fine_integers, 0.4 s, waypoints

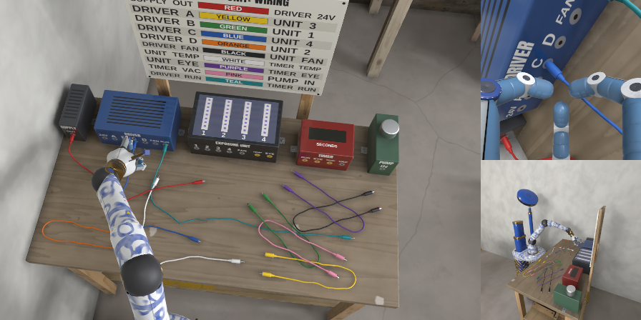R 684 230 74, 69 2 -72, -72 -1 -69, 19, tips 0 -17 132, 15 9 132, -15 9 132. Base. Camera 62 -193 1478, 41 5 -91, 12 -99 0
68371,22986,7360,-17908,17531,-6996,1933,0,-1750,13244,1547,888,13245,-1513,912,13242,0,0,0

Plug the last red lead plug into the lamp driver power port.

66447,22992,9380,-17933,17551,-6977,2055,0,-1779,13231,1595,926,13241,-1502,918,13227,11,4,-3
